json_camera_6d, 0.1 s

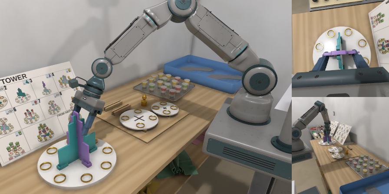R -236 107 875, -38 92 3, -76 -33 56, 64. Camera 630, 6 -90 -43
{"arm": {"position": [-0.236, 0.107, 0.875], "rotation": [-0.527, -0.189, -0.828, -0.761, -0.330, 0.559], "gripper": 0.064}}

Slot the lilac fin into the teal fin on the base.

{"arm": {"position": [-0.236, 0.118, 0.880], "rotation": [-0.530, -0.186, -0.828, -0.761, -0.326, 0.561], "gripper": 0.055}}
